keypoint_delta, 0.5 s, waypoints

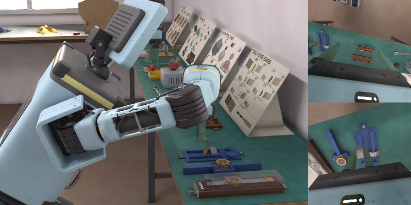R 155 601 1461, -1 100 0, -13 0 99, 21. L -3 406 1747, 0 100 0, -13 0 99, 110. Base. Camera 693, 0 31 95, 100 0 0

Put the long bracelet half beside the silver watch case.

R631490426497501521503501479 L500500500
